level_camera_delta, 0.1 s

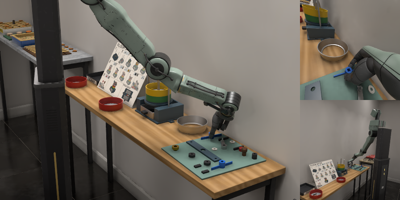R 286 932 2078, -32 94 11, 30 0 95, 10, tips 20 36 149, 20 80 150, 8 52 90, -13 49 80. Base. Camera 966, 0 35 94, 100 0 0

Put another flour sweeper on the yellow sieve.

R500500500500500500490t500503499i500496500m500500499r500500499 B500500500
